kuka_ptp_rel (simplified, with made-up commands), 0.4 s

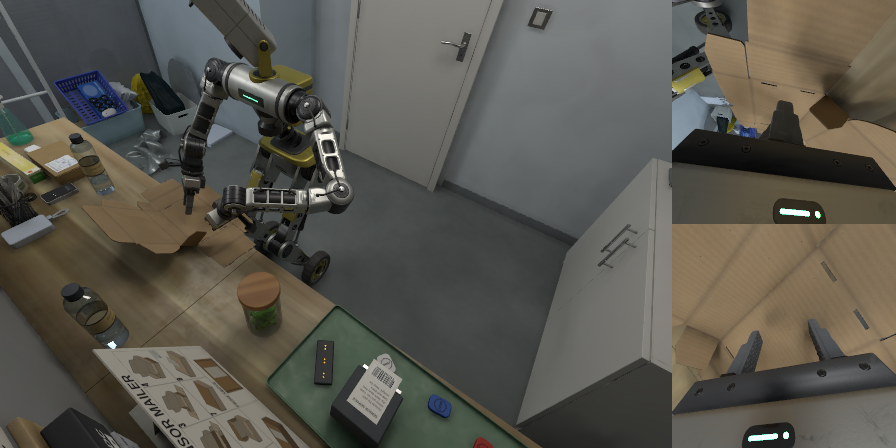R joints 30 10 -49 114 12 -106 84, 426 -32 790, 44 5 -90, -45 -85 -27, 65. L joints 50 51 -54 104 91 -76 128, 427 144 821, -1 -54 -84, 100 -7 3, 0. Torso joints 330. Base. Camera 825 835 1602, -59 -37 -72, -59 81 7

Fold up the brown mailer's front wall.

R: PTP_REL {A1 -1.75, A2 -5.29, A3 17.63, A4 -6.14, A5 10.81, A6 -4.08, A7 10.40}
R: GRIP(58.9)
L: PTP_REL {A1 -9.09, A2 3.17, A3 -4.42, A4 23.11, A5 -20.25, A6 10.13, A7 12.36}
L: GRIP(0.1)
